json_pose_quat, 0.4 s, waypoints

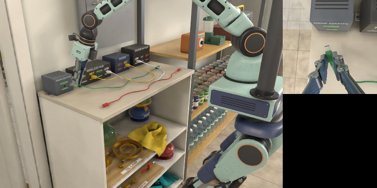R 627 330 928, 33 10 -94, 30 -95 0, 14. Base. Camera -238 1017 1315, 55 -74 -39, -80 -60 0
{"arm": {"position": [0.627, 0.330, 0.928], "rotation": [0.027, -0.973, -0.150, -0.172], "gripper": 0.014}, "base": [0.000, 0.000, 0.000]}

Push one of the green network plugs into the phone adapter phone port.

{"arm": {"position": [0.660, 0.335, 0.911], "rotation": [0.003, -0.984, 0.002, -0.176], "gripper": 0.000}}
